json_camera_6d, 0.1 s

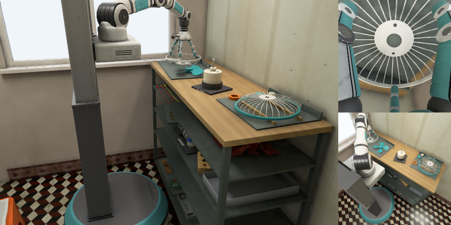R 102 -426 1939, 0 92 39, 29 -38 88, 158, tips 0 -90 147, 86 -28 146, 53 73 146, -53 73 146, -86 -28 146. Base. Camera 1359, 0 -92 -40
{"arm": {"position": [0.102, -0.426, 1.939], "rotation": [-0.958, -0.112, 0.266, 0.288, -0.376, 0.881], "gripper": 0.158, "thumb": [0.000, -0.090, 0.147], "index": [0.086, -0.028, 0.146], "middle": [0.053, 0.073, 0.146], "ring": [-0.053, 0.073, 0.146], "little": [-0.086, -0.028, 0.146]}, "base": [0.000, 0.000, 0.000]}

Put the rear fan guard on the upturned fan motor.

{"arm": {"position": [0.103, -0.424, 1.940], "rotation": [-0.958, -0.112, 0.265, 0.287, -0.378, 0.880], "gripper": 0.158, "thumb": [0.000, -0.090, 0.147], "index": [0.085, -0.028, 0.146], "middle": [0.053, 0.072, 0.146], "ring": [-0.052, 0.073, 0.146], "little": [-0.086, -0.028, 0.146]}, "base": [0.000, 0.000, 0.000]}
